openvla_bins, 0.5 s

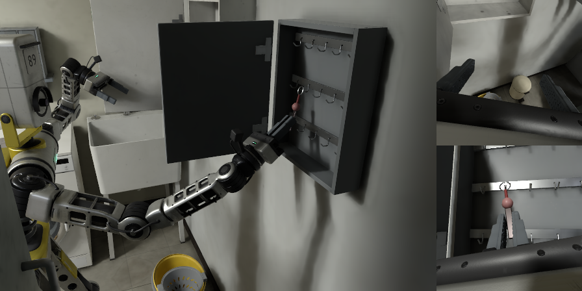R 182 -63 905, 72 -69 11, 33 20 -92, 11. L -387 -195 1366, 86 50 10, -16 45 -88, 110. Camera 1667, 0 -92 -39

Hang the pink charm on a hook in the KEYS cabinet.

135 134 133 128 128 128 0 128 128 128 128 128 128 255
